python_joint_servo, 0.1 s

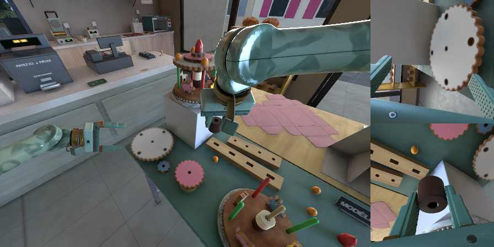R joints 127 31 -100 117 123 -97 113, 461 -90 283, 34 2 -94, -5 100 0, 37. L joints 55 66 -60 90 157 -52 20, 546 269 131, 38 -84 -38, -15 35 -93, 108. Torso joints 293. Base. Head 0 41. Camera 169 0 536, 75 0 -66, 0 -100 0
right.servo_j([2.215, 0.533, -1.741, 2.049, 2.145, -1.694, 1.971])
right.gripper.move(0.037)
left.servo_j([0.951, 1.152, -1.047, 1.562, 2.736, -0.900, 0.341])
left.gripper.move(0.108)
torso.move(0.293)
base.move(0.000, 0.000, 0.000)
head.move(-0.002, 0.719)

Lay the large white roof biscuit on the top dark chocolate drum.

right.gripper.move(0.034)
left.servo_j([0.943, 1.147, -1.042, 1.556, 2.742, -0.900, 0.328])
base.move(0.000, 0.000, 0.001)
